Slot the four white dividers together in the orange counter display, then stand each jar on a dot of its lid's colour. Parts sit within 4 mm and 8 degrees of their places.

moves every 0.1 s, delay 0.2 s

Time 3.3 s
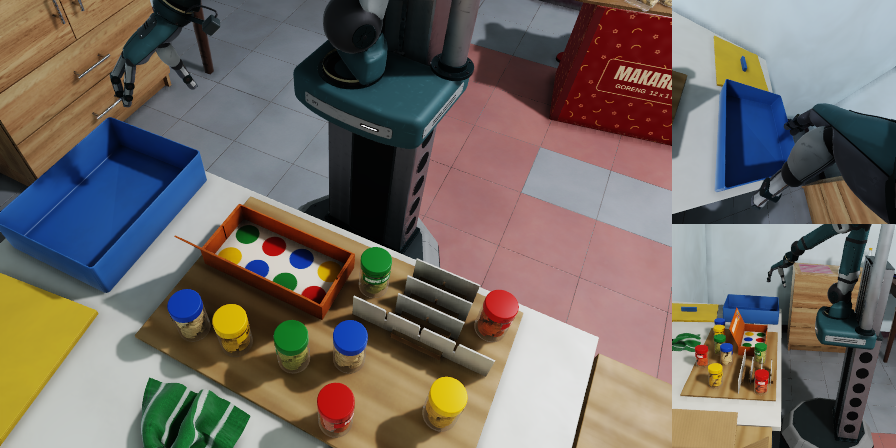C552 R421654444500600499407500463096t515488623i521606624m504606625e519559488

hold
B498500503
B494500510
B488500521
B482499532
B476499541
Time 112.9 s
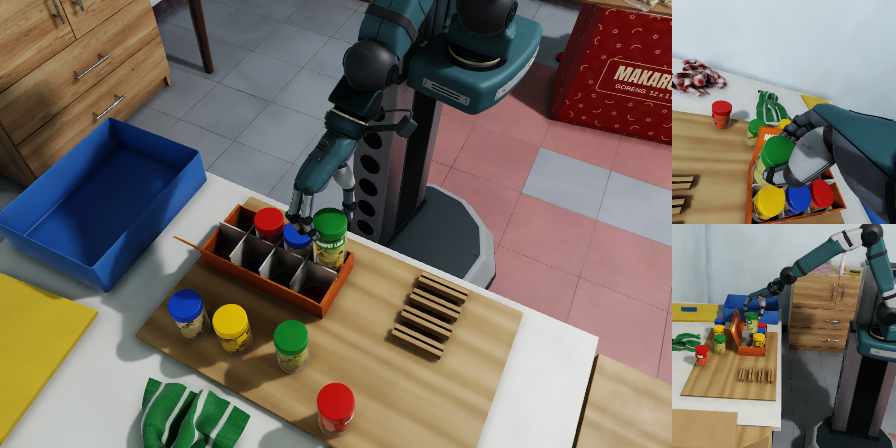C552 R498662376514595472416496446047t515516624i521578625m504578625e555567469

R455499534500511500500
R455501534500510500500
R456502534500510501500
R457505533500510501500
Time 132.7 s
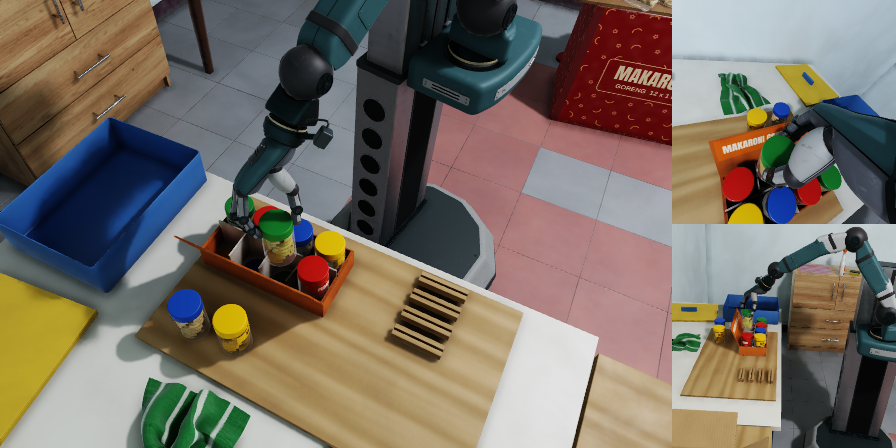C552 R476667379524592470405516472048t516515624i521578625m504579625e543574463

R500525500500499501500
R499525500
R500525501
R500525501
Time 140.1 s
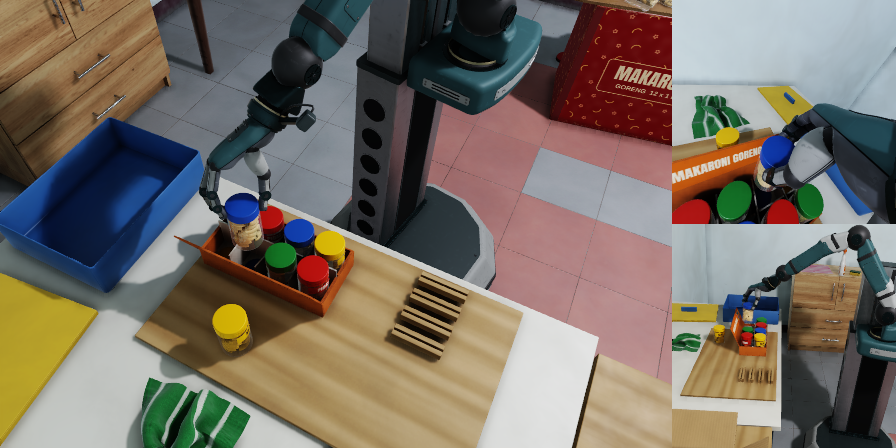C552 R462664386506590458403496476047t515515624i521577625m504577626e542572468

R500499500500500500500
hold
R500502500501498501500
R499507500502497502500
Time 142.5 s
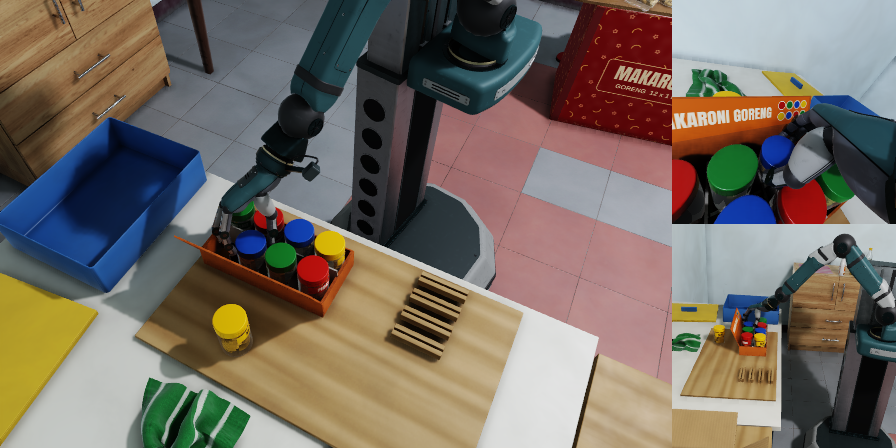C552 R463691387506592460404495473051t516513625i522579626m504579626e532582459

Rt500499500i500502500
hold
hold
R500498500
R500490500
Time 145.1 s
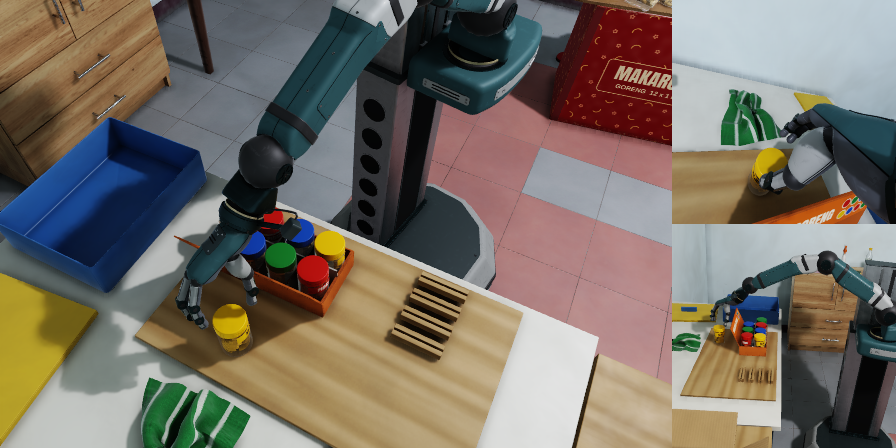C552 R458683350512595470411497454064t515507625i522586626m504587626e528600443

R501514500t500511500i500490500m500488500
R500507500t500511500i500490500m500489500
R500502501t500503499i500495499m500494499
Rt500502499m500498499
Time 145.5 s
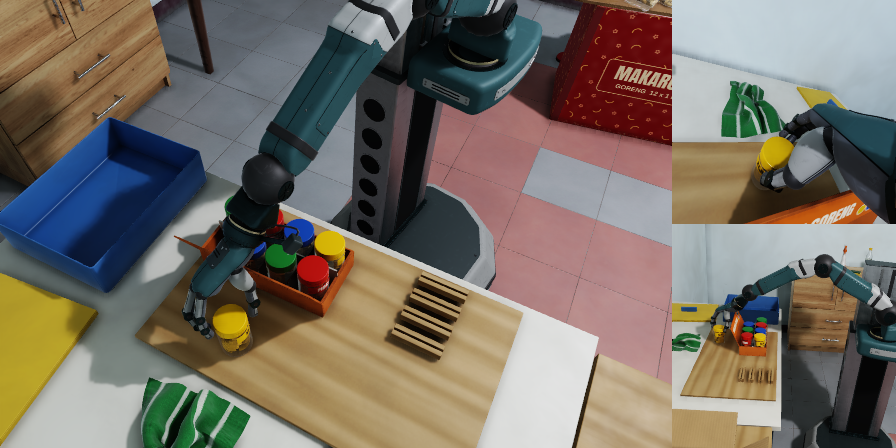C552 R458691350512595470411497454054t515512625i522582626m504581626e527603442

Rt500510499i499494499m500496499
Rt501519498i499490499m500494499
Rt501521497i499488498m500493498
Rt501521496i500487498m500491498
Ri500486498
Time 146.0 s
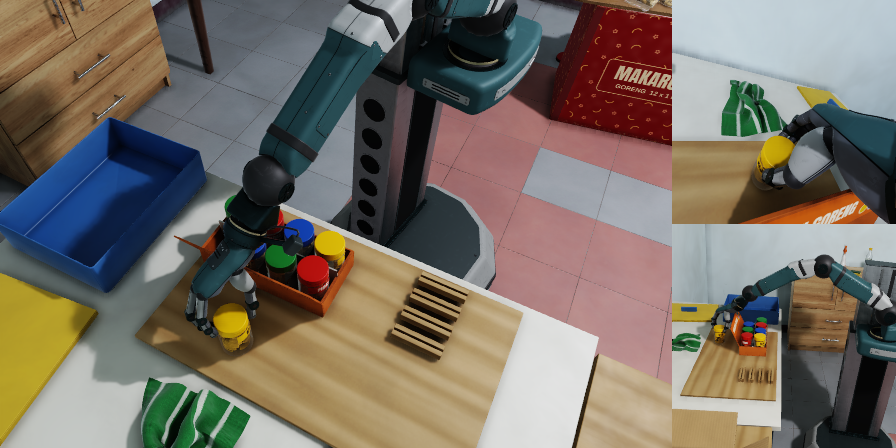C552 R458692350512595470411496454048t516514624i521577625m504578626e527603442

Rm501491498
R500499500t500520496
R500491500
R500480500
R501468500
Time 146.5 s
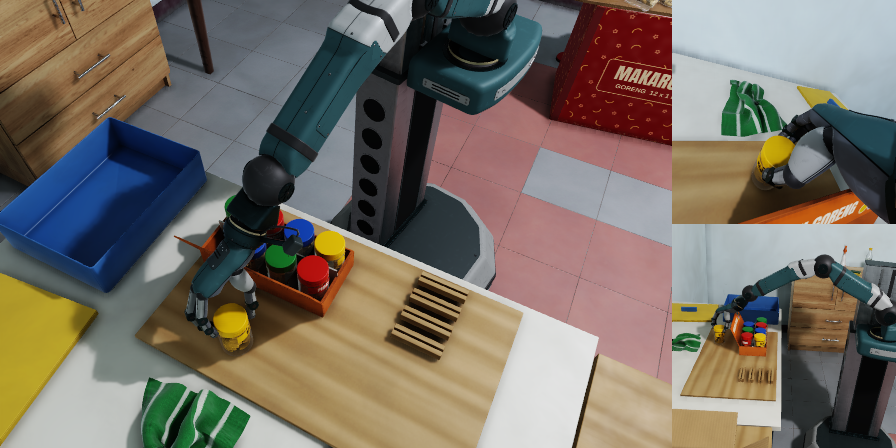C552 R458691350512595470411497454047t516515624i522577625m504577625e527603442

R500458500
R500452501
R499450504
R498452510500501500500
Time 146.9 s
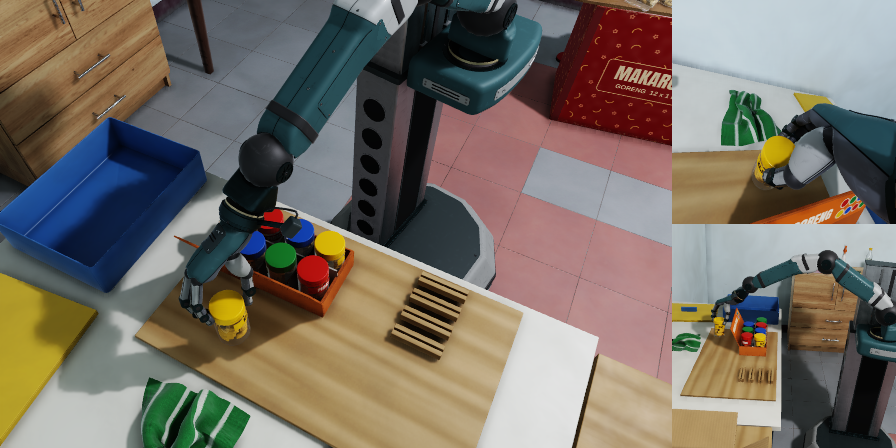C552 R458681350512595470411496454047t515515624i522576625m504577625e529598444

R497456519500502500500
R494465530500504500500
R492475539500505500500
R491488545500506499500
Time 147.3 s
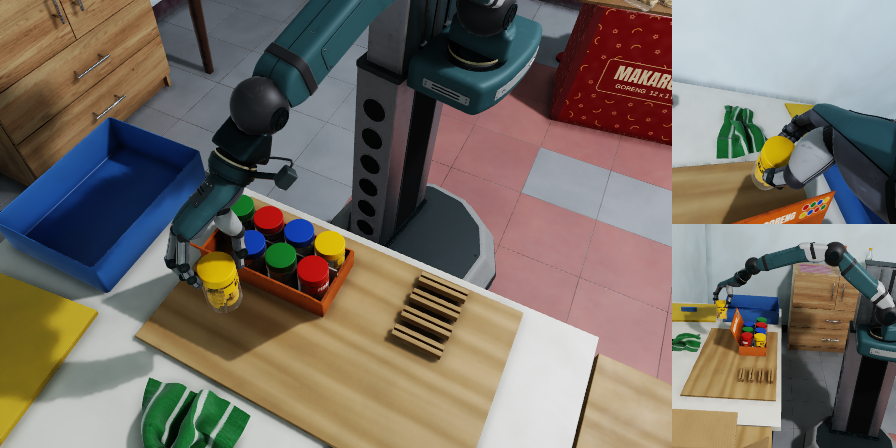C552 R457658355511595470410496456047t515515624i522576625m504577625e533588450

R491498548501507499500
R490508548501507500500t502521496
R490516545500506500500
R491524538500506500500
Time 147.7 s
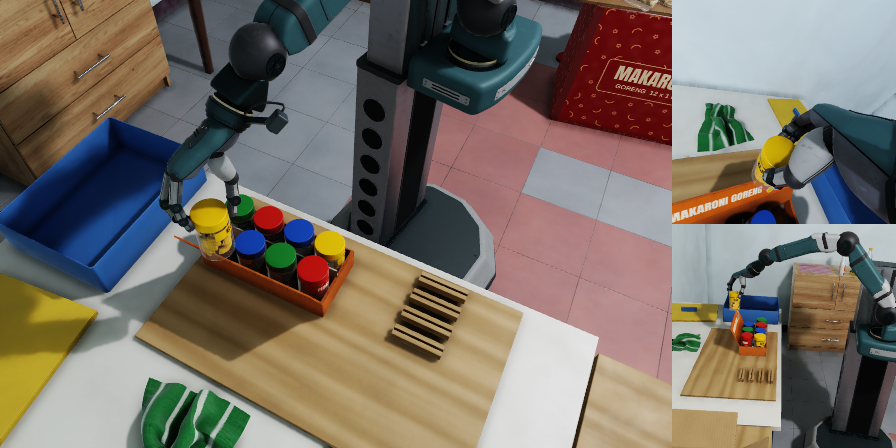C552 R454651374508595469407497464047t515515624i522576625m504577625e536578461

R493528531501504500500
R495526521501503500500
R497520512
R499511505
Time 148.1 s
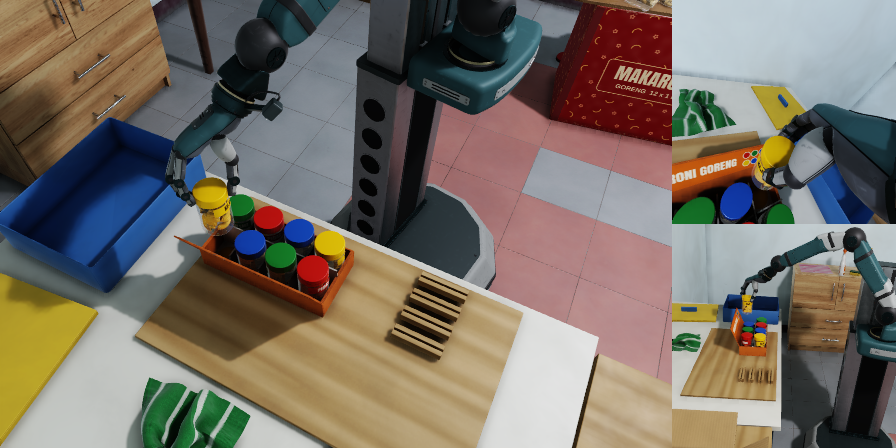C552 R450661390506595469404496472047t515515624i522576625m504577625e537575467

hold
hold
hold
hold
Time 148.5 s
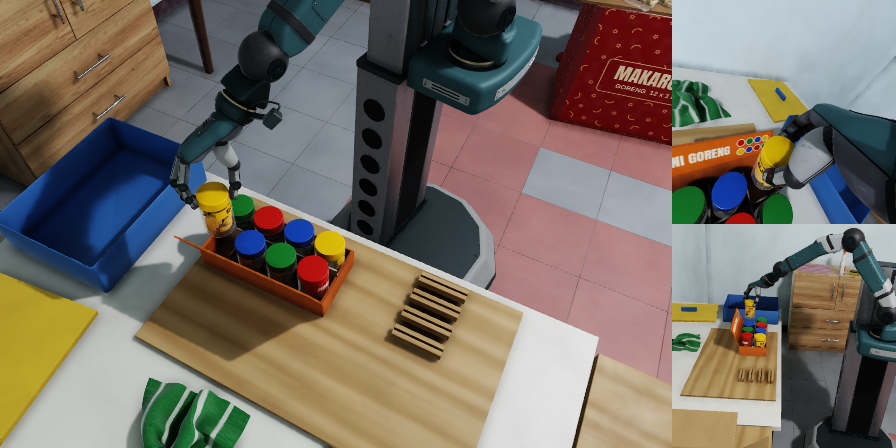C552 R449667393505595469404496474047t515515624i522576625m504577625e535576467

R500508500
R499518500500500501500
R499525500
R500528500
R501528500
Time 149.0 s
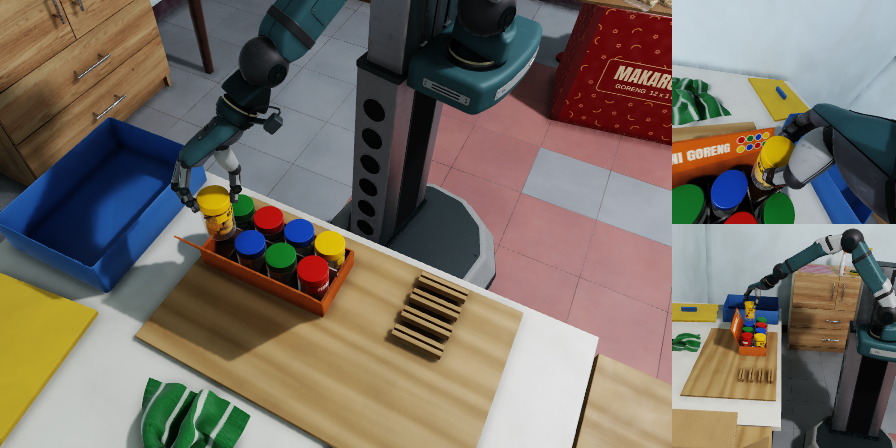C552 R449670393505595469404496473047t515515624i522576625m504577625e534577467

R501528500
R500526500
R500522500t503521497i498487498
R500517501
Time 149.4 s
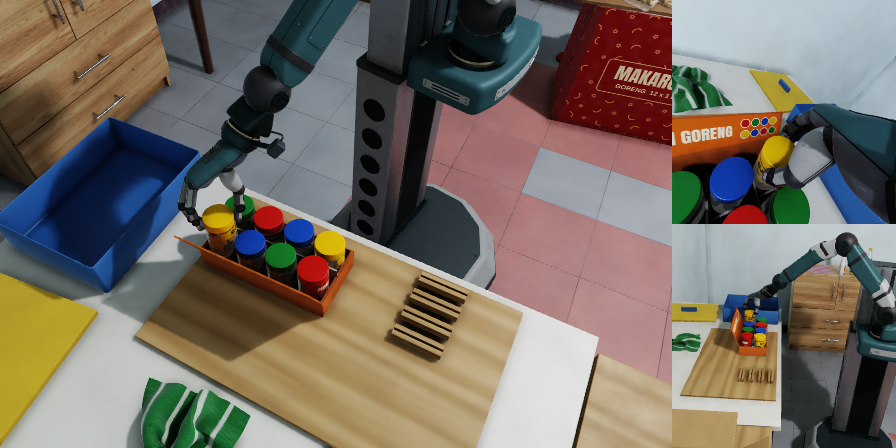C552 R449683393505595469404496473047t515515624i522576625m504577625e530582463

R500512501
hold
R500501500
hold
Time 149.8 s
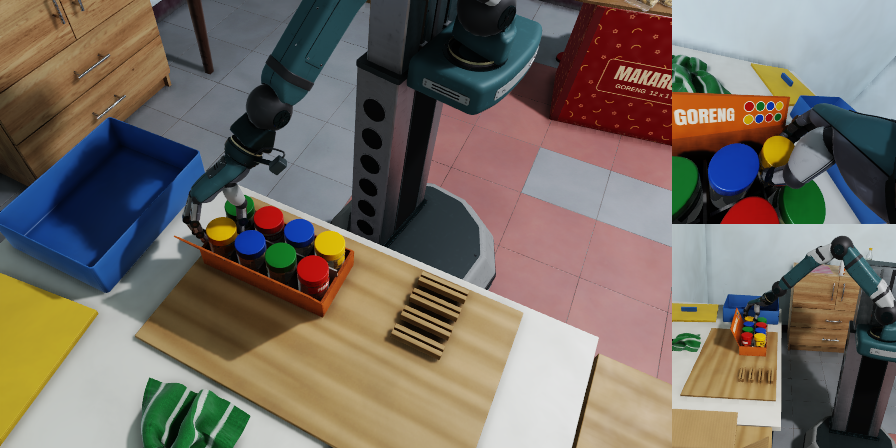C552 R449691393504595469404496473047t517515624i521577626m504577625e527585461

Rt500521496
R500501500500500500500t500516498i500490499m500494499
Rt500505500i500497500m500498500
Rt500499500i500501500m500501500
Rt500497500i500503500m500503500
Rt500495500i500505500m500505500
Rt499494500i500508500m500508500
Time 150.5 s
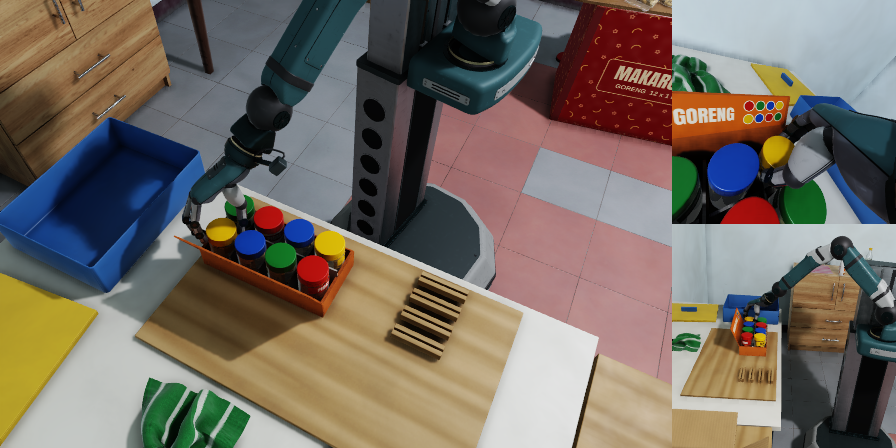C552 R449691393504595468404496473050t517513625i521578626m504578626e527585461

Rt499497500i500505500m500505500
Rt499499500
Rt499501500
hold
R501498500
R501491500
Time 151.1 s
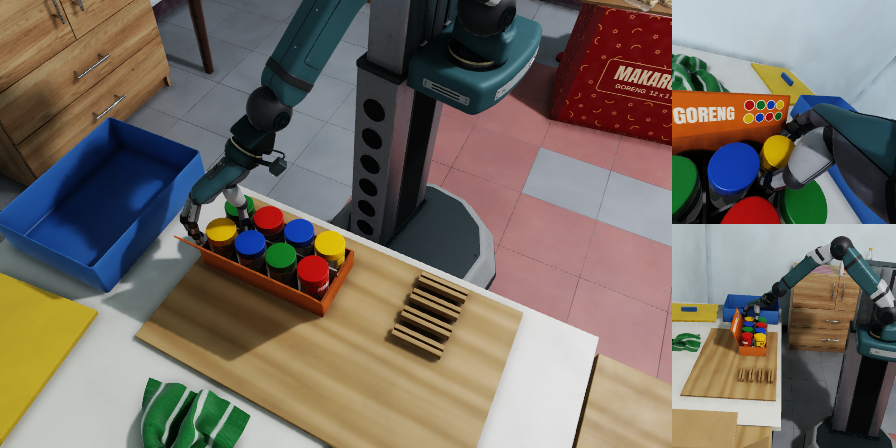C552 R449691393504595469404496473062t516508625i521585626m504585626e527585461

R500481501t499493500i500507500m500507500
R502471502t499491500i500509500m500510500
R506465505
R514463511
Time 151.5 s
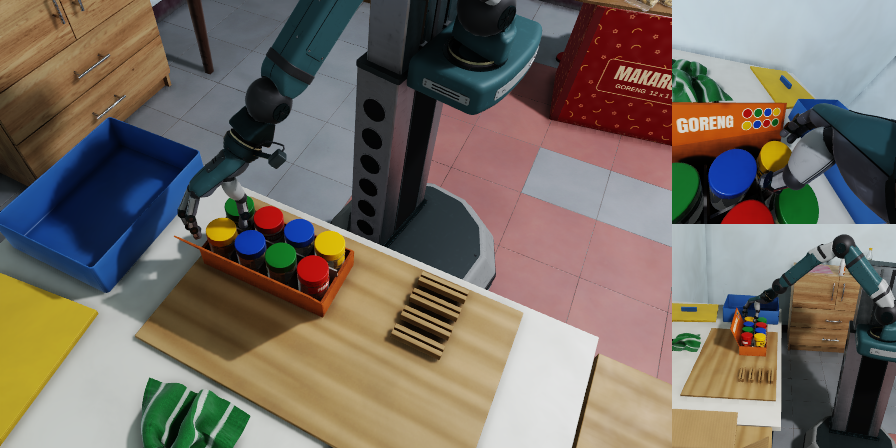C552 R449685394504595469404496473069t515505625i521589626m504589626e528583462

R522465518
R528474524
R530484525
R525492520
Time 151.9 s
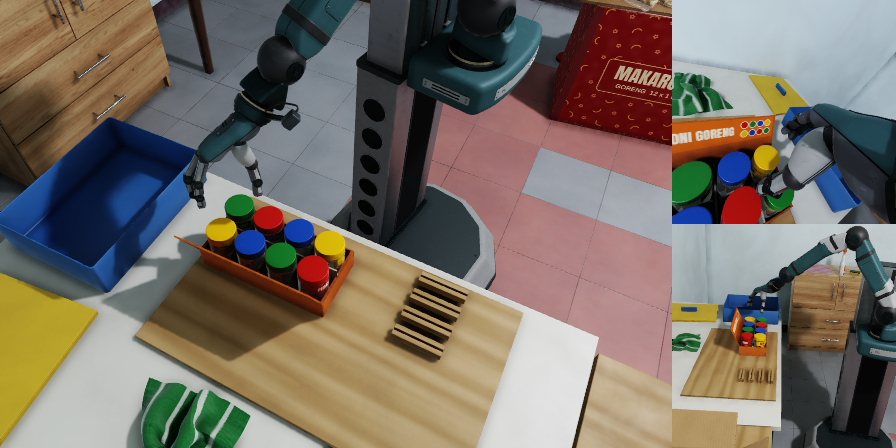C552 R457670400504595468404495474079t515500625i521594626m504595626e538574470

R518498514
R509502507500500499500
R502504502
R500504500
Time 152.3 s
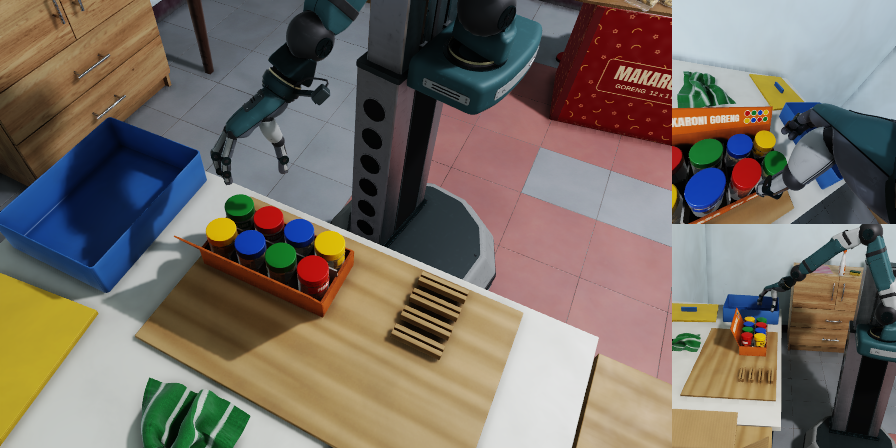C552 R466667408504595468404495474080t515500625i521594626m504595626e547567477

R500503500500500500500
hold
R500501500
hold
